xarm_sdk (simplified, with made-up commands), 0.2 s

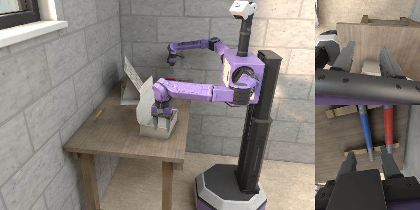R 468 -579 115, -1 0 -100, -10 -99 0, 52. L 504 468 162, -1 -1 -100, 97 -23 -1, 52. Base. Camera 456 1559 801, 6 -90 -43, -100 -7 0
right.set_servo_cartesian([467.6, -578.9, 115.5, 180.0, 0.4, -5.8])
right.set_gripper_position(468)
left.set_servo_cartesian([504.2, 467.8, 162.1, -179.7, 0.4, 76.7])
left.set_gripper_position(470)
base.move(0.0, 0.0, 0.0)

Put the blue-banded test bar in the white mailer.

right.set_servo_cartesian([482.7, -580.9, 77.4, 180.0, -0.1, -5.3])
right.set_gripper_position(359)
left.set_servo_cartesian([504.0, 468.7, 162.2, -179.7, 0.4, 76.7])
